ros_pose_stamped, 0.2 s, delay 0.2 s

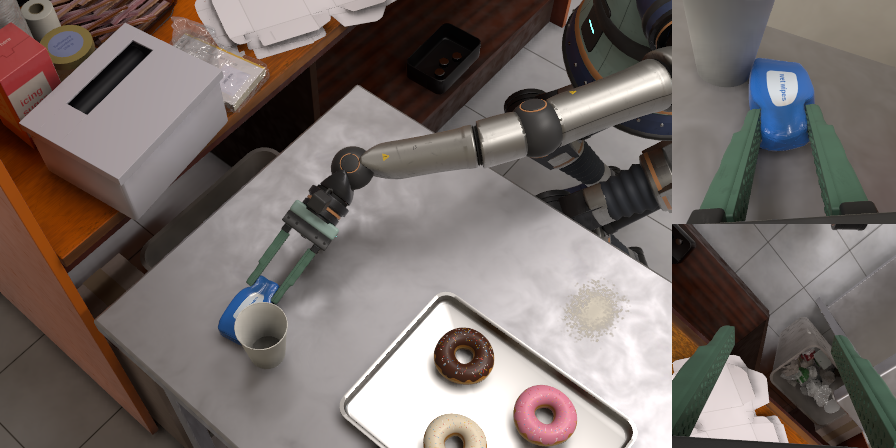R 358 -54 198, 0 0 -100, 0 100 0, 80. L 757 503 24, 65 66 -38, 76 -55 34, 35. Camera 644 1178 1225, 0 -55 -84, -100 6 -4
right_pose: {position: {x: 0.3582, y: -0.0535, z: 0.1978}, orientation: {x: 0.000, y: 1.000, z: 0.000, w: 0.000}}
right_gripper: {position: 0.0800}
left_pose: {position: {x: 0.7575, y: 0.5031, z: 0.0240}, orientation: {x: -0.690, y: -0.460, z: -0.546, w: 0.115}}
left_gripper: {position: 0.0349}

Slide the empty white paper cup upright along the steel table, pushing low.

right_pose: {position: {x: 0.3583, y: -0.0537, z: 0.1977}, orientation: {x: 0.000, y: 1.000, z: 0.001, w: 0.000}}
left_pose: {position: {x: 0.7635, y: 0.5178, z: 0.0244}, orientation: {x: -0.720, y: -0.413, z: -0.552, w: 0.080}}
left_gripper: {position: 0.0344}
